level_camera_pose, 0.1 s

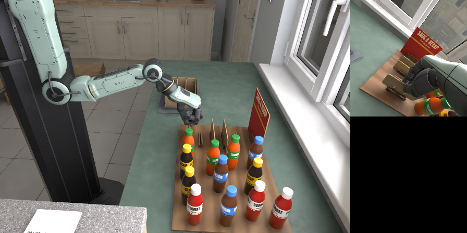R 64 577 836, 5 100 0, 100 -5 -6, 0, tips 19 45 149, 31 63 151, 8 64 150, -13 49 79. Base. Camera 1467, 1 55 83, 100 -1 0
R516644459505600500600495494000t500500500i500500500m500500500r500500500 B500500500

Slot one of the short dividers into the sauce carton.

R516633463505600500600495501000t501513495i498494497m500496497r500500497
